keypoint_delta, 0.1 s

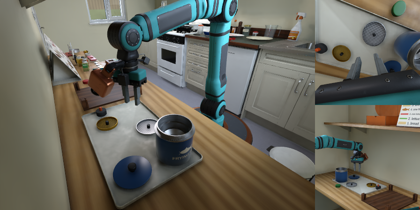R -100 289 529, 0 100 -1, 90 0 -44, 36. Camera 440, -1 51 86, 100 2 0

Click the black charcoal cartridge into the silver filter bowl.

R452515535498500501498501501
